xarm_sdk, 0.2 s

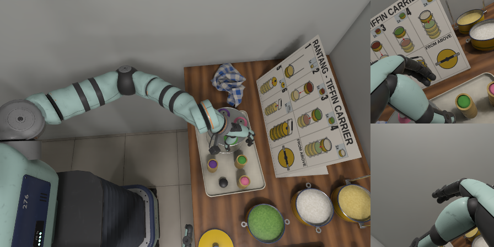R 521 -83 1268, 54 84 10, 84 -55 5, 81, tips 13 -10 103, 18 89 104, 3 90 105. L 646 166 978, 5 -27 -96, -98 -19 0, 56, tips 13 -5 104, 18 -74 106, 3 -73 105. Base. Camera 504 -42 1707, -2 39 -92, 99 -9 -7
right.set_servo_cartesian([520.7, -82.6, 1268.4, 24.9, -83.4, -147.9])
right.set_gripper_position(850)
right.move_thumb(12.6, -10.3, 103.3)
right.move_index(17.8, 89.0, 104.3)
right.move_middle(3.4, 89.6, 105.3)
left.set_servo_cartesian([646.2, 166.1, 977.8, -179.8, -15.8, -79.0])
left.set_gripper_position(590)
left.move_thumb(12.5, -5.1, 104.3)
left.move_index(17.7, -73.8, 105.6)
left.move_middle(3.5, -73.4, 105.3)
base.move(0.0, 0.0, 0.0)

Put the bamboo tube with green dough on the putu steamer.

right.set_servo_cartesian([520.7, -82.7, 1268.4, 25.7, -83.3, -148.6])
left.set_servo_cartesian([649.8, 165.3, 968.0, -179.8, -15.8, -79.1])
left.set_gripper_position(553)
left.move_thumb(12.5, -9.6, 104.3)
left.move_index(17.7, -72.4, 105.6)
left.move_middle(3.5, -72.5, 105.3)
base.move(0.1, 0.0, 0.0)
